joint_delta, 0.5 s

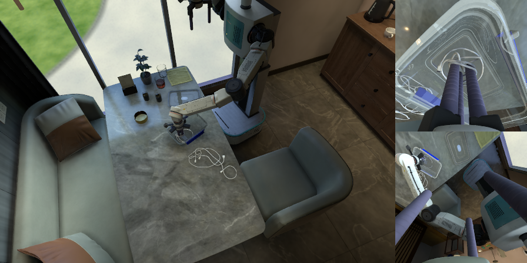R joints 146 17 80 88 99 124 -152, 427 37 1432, 0 0 -100, 0 -100 0, 116. L joints 72 30 85 56 -72 -82 -143, 731 254 795, 0 0 -100, -25 -97 0, 16. Torso joints 830. Camera 1035 1133 2218, -25 -49 -84, -86 51 -5

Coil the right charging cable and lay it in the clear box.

L501500495500503504529501
